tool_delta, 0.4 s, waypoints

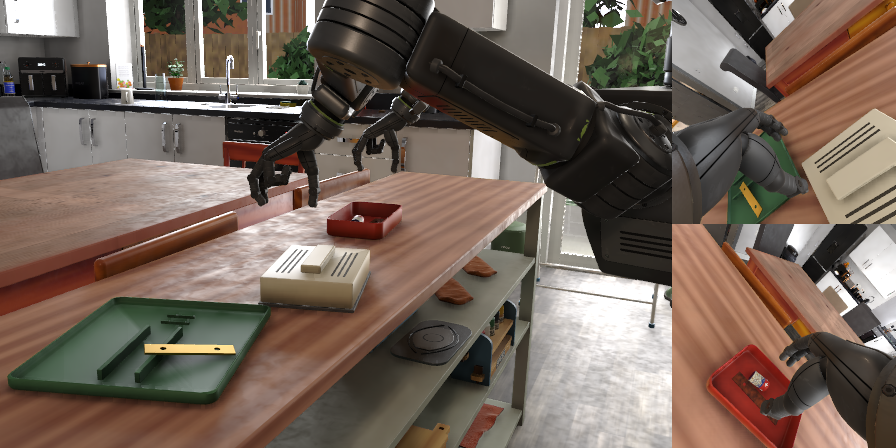R 89 202 1359, -1 100 0, -98 -1 19, 57, tips 13 4 105, 20 74 105, 5 74 105, -8 34 55, -18 33 50. L -70 188 936, 0 100 1, 98 0 -18, 62, tips 12 -2 104, 20 -77 106, 5 -77 105, -8 -34 55, -18 -33 50. Camera 346, 0 23 97, 100 -1 0

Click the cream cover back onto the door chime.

done
